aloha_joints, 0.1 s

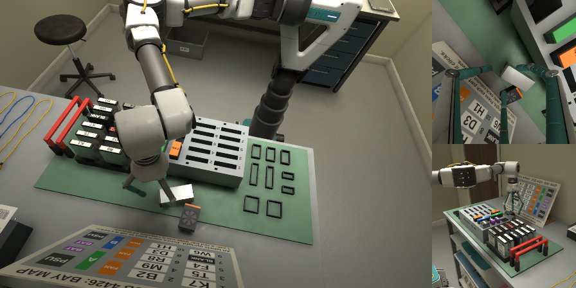R joints 102 54 -101 87 94 -85 -83, 647 -393 908, 1 0 -100, -42 91 0, 72, tips 0 -39 200, 33 19 199, -43 25 200. Torso joints 314. Base. Camera 870 -250 1538, -56 -1 -83, -16 98 10
[1.772, 0.943, -1.770, 1.517, 1.649, -1.481, -1.444, 0.41, 0.000, -0.039, 0.200, 0.033, 0.019, 0.199, -0.043, 0.025, 0.200, 0.314, 0.000, 0.000, 0.000]

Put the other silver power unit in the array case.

[1.766, 0.940, -1.772, 1.515, 1.642, -1.480, -1.391, 0.39, 0.000, -0.038, 0.200, 0.033, 0.020, 0.199, -0.039, 0.023, 0.200, 0.314, 0.000, 0.000, 0.000]
